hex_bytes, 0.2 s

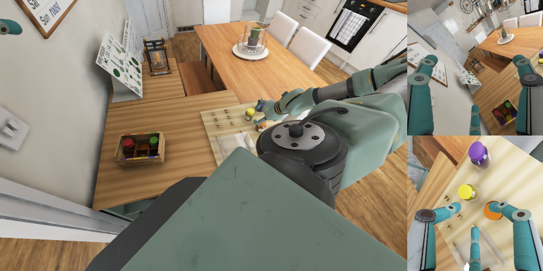R 283 563 534, -17 83 53, 38 55 -74, 59, tips 0 -38 147, 33 19 147, -33 19 147. L -235 23 272, 10 25 96, 99 6 -12, 142, tips 0 82 147, 71 -41 147, -71 -41 147. Base. Head -47 54. Camera 682, 0 81 59, 100 0 0

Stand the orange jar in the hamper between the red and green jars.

89A8237F281F7DF847937800800800800800800800800800800800800800800800000800800800800800800800800800800800800800800
